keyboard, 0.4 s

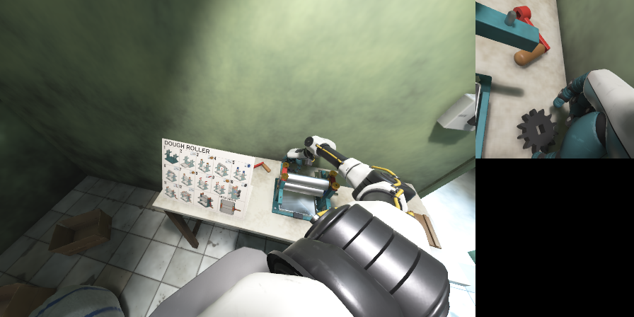R 287 677 566, 0 100 0, -77 0 64, 41, tips 16 8 125, 15 85 125, 6 43 74, -10 40 66, -22 39 59. Base. Head -34 47. Camera 720, 0 73 68, 100 0 0

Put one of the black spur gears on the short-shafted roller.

> a1 f22 x1
